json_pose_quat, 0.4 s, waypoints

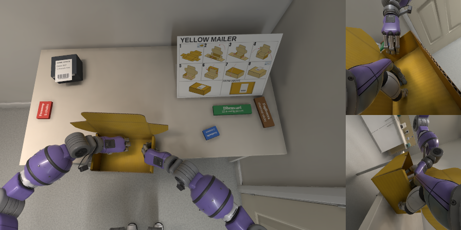R 506 -116 847, 57 11 -81, 3 99 16, 5, tips 16 38 123, 21 58 124, 4 59 123, -12 61 121. L 513 31 816, 6 1 -100, -17 99 0, 12, tips 13 -34 123, 21 -58 123, 4 -63 125, -12 -66 122. Base. Camera 369 -189 1721, 32 -1 -95, 0 -100 1
{"right": {"position": [0.506, -0.116, 0.847], "rotation": [0.300, 0.038, 0.951, 0.071], "gripper": 0.005, "thumb": [0.016, 0.038, 0.123], "index": [0.021, 0.058, 0.124], "middle": [0.004, 0.059, 0.123], "ring": [-0.012, 0.061, 0.121]}, "left": {"position": [0.513, 0.031, 0.816], "rotation": [0.033, -0.083, 0.996, 0.004], "gripper": 0.012, "thumb": [0.013, -0.034, 0.123], "index": [0.021, -0.058, 0.123], "middle": [0.004, -0.063, 0.125], "ring": [-0.012, -0.066, 0.122]}, "base": [0.000, 0.000, 0.000]}

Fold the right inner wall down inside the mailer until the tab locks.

{"right": {"position": [0.510, -0.114, 0.830], "rotation": [0.299, 0.018, 0.954, -0.002], "gripper": 0.000, "thumb": [0.015, 0.041, 0.122], "middle": [0.004, 0.055, 0.123], "ring": [-0.012, 0.058, 0.120]}, "left": {"position": [0.510, 0.033, 0.802], "rotation": [0.027, -0.082, 0.996, 0.008], "gripper": 0.020, "thumb": [0.015, -0.030, 0.124], "index": [0.021, -0.065, 0.125], "middle": [0.004, -0.064, 0.124], "ring": [-0.012, -0.065, 0.122]}}
